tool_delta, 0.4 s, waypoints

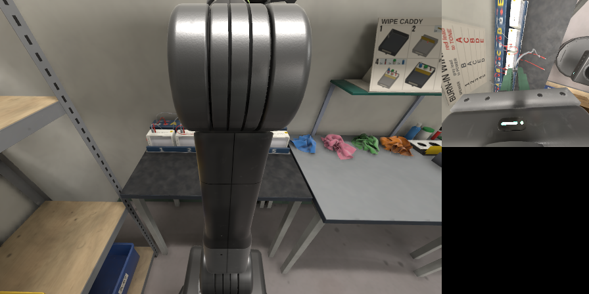R 92 103 577, 7 92 38, 20 36 -91, 11. Base. Head 3 38. Camera 623, 0 62 79, 100 0 0

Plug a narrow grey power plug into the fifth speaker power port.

R500500501500500500489 B500500500
